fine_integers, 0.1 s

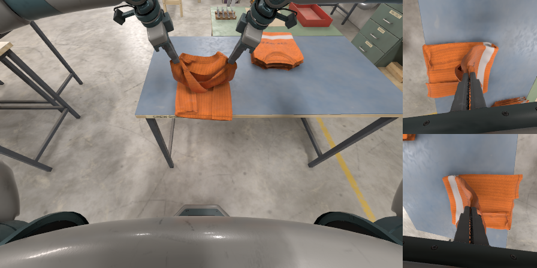R 677 -118 1015, 36 24 -90, -92 26 -30, 3. L 679 99 1016, 34 -22 -91, 93 21 30, 4. Base. Head 0 57. Camera 122 0 1351, 54 0 -84, 0 -100 0
67666,-11766,101516,-16827,21093,-581,312,67940,9931,101595,17531,20829,750,377,0,0,0,3,9989

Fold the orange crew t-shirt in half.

67847,-11762,101394,-16842,21094,-578,195,68128,9939,101465,17538,20828,756,172,80,-4,-2,3,9984
